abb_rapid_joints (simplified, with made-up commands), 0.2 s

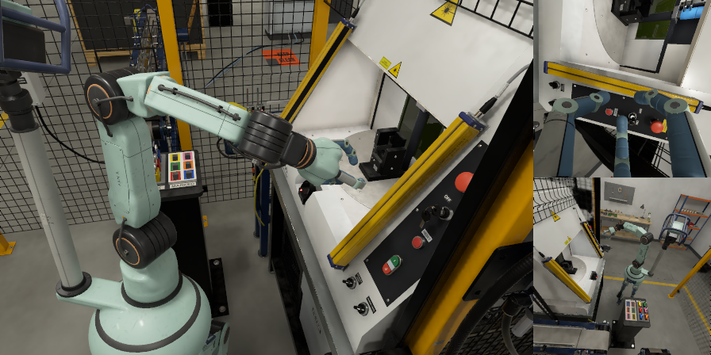R joints 109 -7 104 59 62 -45, 46 -480 452, 49 -64 -59, -3 -69 72, 41, tips 0 -29 147, 25 14 146, -25 14 147. Torso joints 235. Base. Camera -564 -414 929, 75 14 -64, 20 -98 2
MoveAbsJ [108.5,-7.5,103.8,59.1,61.6,-45.3], v10, fine, tool0;
g_MoveTo 41.1;
Set_thumb [0.0,-28.8,146.7];
Set_index [24.6,14.0,146.4];
Set_middle [-24.8,14.1,147.0];
Set_torso [234.8];
Set_base [0.0,0.0,0.0];

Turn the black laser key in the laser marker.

MoveAbsJ [110.4,-5.8,103.3,61.7,58.4,-40.8], v200, fine, tool0;
Set_thumb [0.0,-29.0,146.8];
Set_index [24.6,14.2,146.8];
Set_middle [-24.4,14.5,147.1];
Set_base [-0.1,0.2,0.0];
